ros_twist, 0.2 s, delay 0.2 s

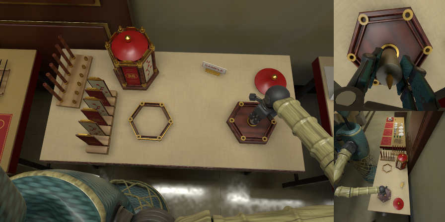R 613 -573 110, 1 0 -100, 72 -69 1, 37. Base. Camera 156 -255 1252, 33 8 -94, 19 -98 -1

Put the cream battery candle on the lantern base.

twist: {linear: {x: 0.001, y: 0.003, z: 0.003}, angular: {x: 0.01, y: 0.02, z: 0.00}}
gripper: {position: 0.032}
cmd_vel: {linear: {x: -0.001, y: 0.000}, angular: {z: -0.01}}
